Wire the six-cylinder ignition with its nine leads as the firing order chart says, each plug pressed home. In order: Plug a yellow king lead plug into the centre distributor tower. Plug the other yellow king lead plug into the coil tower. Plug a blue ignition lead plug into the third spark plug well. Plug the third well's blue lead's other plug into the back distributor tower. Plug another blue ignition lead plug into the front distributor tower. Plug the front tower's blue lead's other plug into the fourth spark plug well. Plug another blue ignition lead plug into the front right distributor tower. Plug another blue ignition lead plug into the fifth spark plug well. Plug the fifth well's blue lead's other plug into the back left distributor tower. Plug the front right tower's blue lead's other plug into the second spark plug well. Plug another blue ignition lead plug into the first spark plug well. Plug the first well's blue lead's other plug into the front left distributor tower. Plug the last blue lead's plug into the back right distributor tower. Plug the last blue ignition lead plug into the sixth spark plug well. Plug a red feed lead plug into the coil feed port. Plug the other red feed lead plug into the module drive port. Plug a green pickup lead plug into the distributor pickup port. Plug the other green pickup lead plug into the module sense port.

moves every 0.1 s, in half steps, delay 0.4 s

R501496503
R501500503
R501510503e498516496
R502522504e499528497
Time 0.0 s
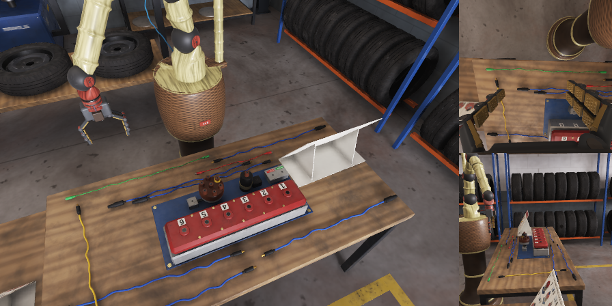C548 R387690440500600501589500546132e426543500

R502534504e499540497
R501544503e497546493
R501552503e494552491
R501548503e497550493
R501542503e498548496
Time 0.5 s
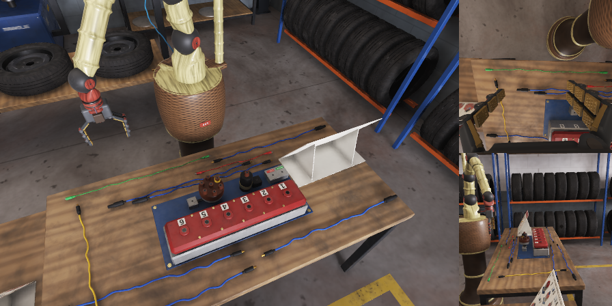C548 R387693440500600501589499546132e426546499

R501536503e499544497
R501538503e498544496
R501536503e499544497
R501538503e499546497
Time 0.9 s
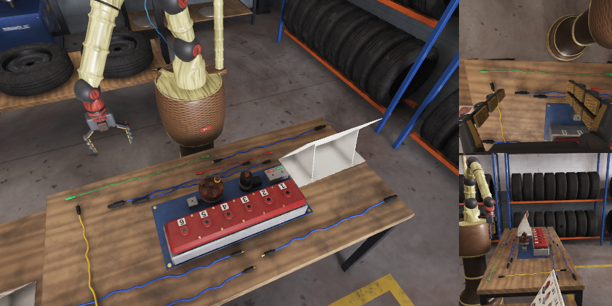C548 R387703440500600501589499546132e425556499

R501542503e498546496
R501540503e498544496
R501540503e498544496
R502536501e499544497
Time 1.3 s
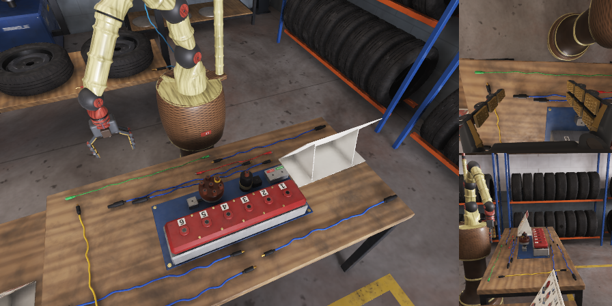C548 R387712440500600501589499546132e425565499

R502538504e499544497
R501536503e499542497
R501534503e499542497
R501526503e502538501
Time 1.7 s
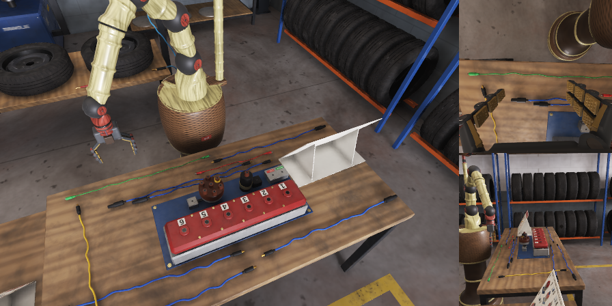C548 R386721440500600501589499546132e425573499

R501516503e503528502
hold
hold
hold
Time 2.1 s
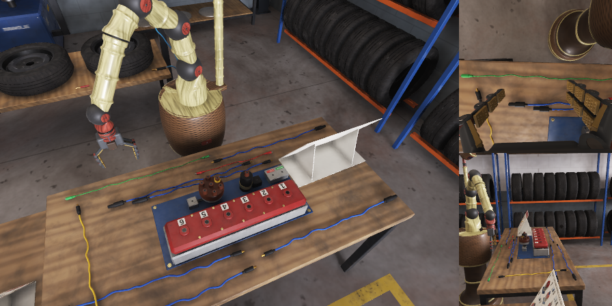C548 R387729440500600501589499546132e425582499

hold
hold
R500472500500508500500
R498448496498518499500
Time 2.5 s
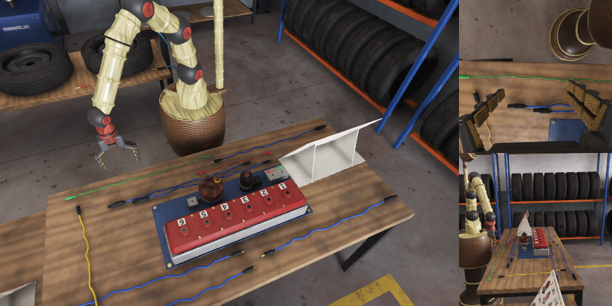C548 R387731440500600501589500546132e426585500

R490436489496538499500
R485444486496556499500
R481458478497566498500
R481470478497568498500
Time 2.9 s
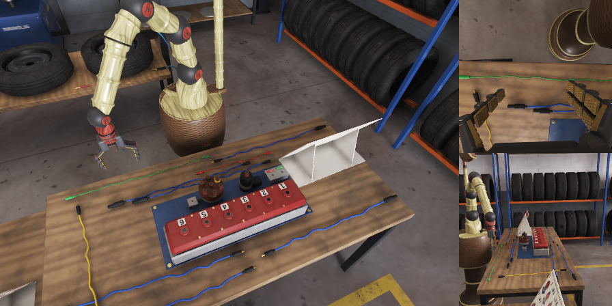C548 R387730440500600501589499545132e426585500

R481478478496566499500
R481480478494566501500
R478482476494566501500
R474484471494566501460
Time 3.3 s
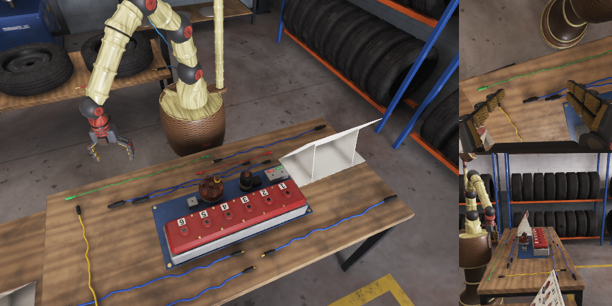C548 R384719437500600498599500511132e428581504

R468486465496566502460
R462492459496566502460
R453500451496566502500
R446508443498566503500
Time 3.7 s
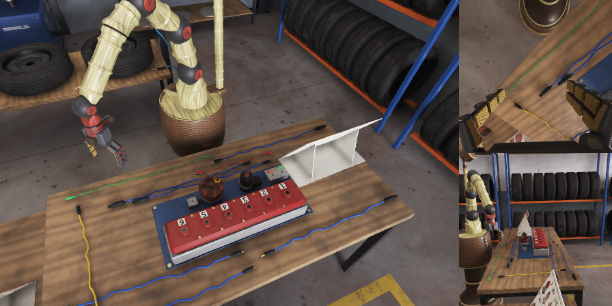C548 R379715431499600495593499463132e427581503

R441518440497566505460
R441526440497568505460
R443534444497566508460
R447538446497566508460
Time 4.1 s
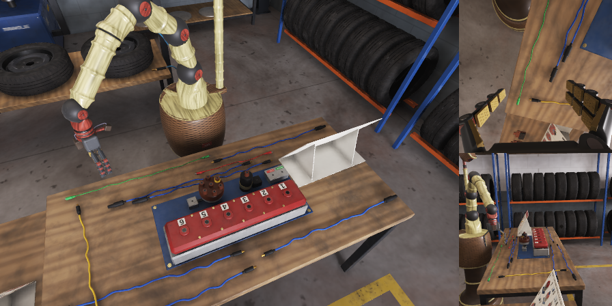C548 R371714422495600494565499424128e424585497

R454540453498566506460
R460538462498566506460
R469534470498566506460
R475530476498566506463
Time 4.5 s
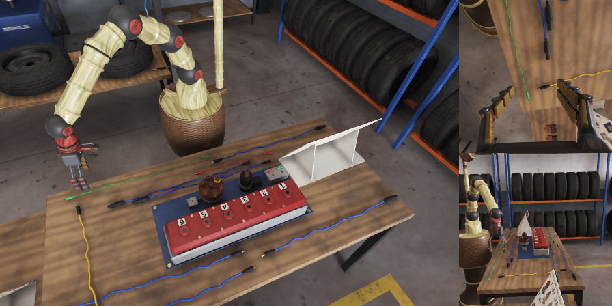C548 R359720409490599498522500402094e416595485

R480526482499566504500
R483528486501568503500
R486532489501568503500
R487540491502566504500
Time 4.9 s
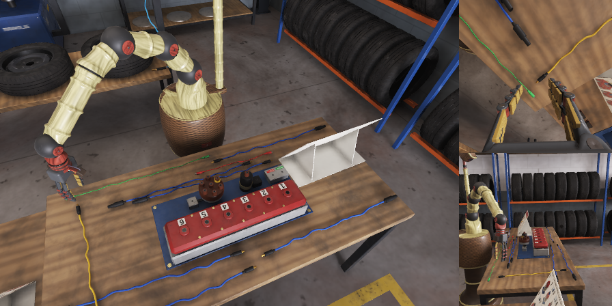C548 R350729400486599504474501403057e410607475

R490552493502558504500
R492562495501546503500
R495556497499528502500
R497540501499512502500
